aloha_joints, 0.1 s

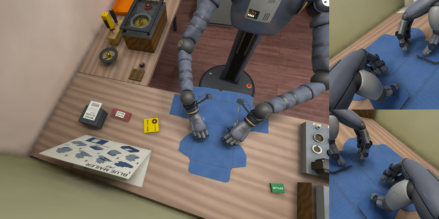R joints 52 15 -50 55 73 -43 -19, 690 -27 29, 2 33 -94, 77 59 23, 37, tips 26 23 124, 21 75 126, 4 75 125, -12 75 122, -28 77 109. L joints 49 30 -62 80 36 -39 43, 664 86 29, 16 -29 -94, -95 21 -23, 37, tips 28 -23 124, 21 -75 125, 4 -75 126, -12 -75 122, -28 -77 109. Torso joints 696. Base. Camera 962 -24 929, -30 -27 -91, -44 89 -11
[0.854, 0.524, -1.091, 1.404, 0.620, -0.674, 0.751, 0.38, 0.028, -0.023, 0.124, 0.021, -0.075, 0.125, 0.004, -0.075, 0.126, -0.012, -0.075, 0.122, -0.028, -0.077, 0.109, 0.910, 0.258, -0.877, 0.960, 1.278, -0.749, -0.335, 0.39, 0.026, 0.023, 0.124, 0.021, 0.075, 0.126, 0.004, 0.075, 0.125, -0.012, 0.075, 0.122, -0.028, 0.077, 0.109, 0.696, 0.000, 0.000, 0.000]

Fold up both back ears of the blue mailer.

[0.861, 0.552, -1.084, 1.438, 0.637, -0.695, 0.747, 0.44, 0.020, -0.017, 0.125, 0.021, -0.075, 0.125, 0.004, -0.075, 0.126, -0.012, -0.075, 0.122, -0.028, -0.077, 0.109, 0.920, 0.280, -0.871, 0.985, 1.279, -0.772, -0.324, 0.44, 0.017, 0.018, 0.125, 0.021, 0.074, 0.126, 0.004, 0.074, 0.125, -0.012, 0.075, 0.122, -0.028, 0.077, 0.109, 0.695, 0.000, 0.000, 0.000]
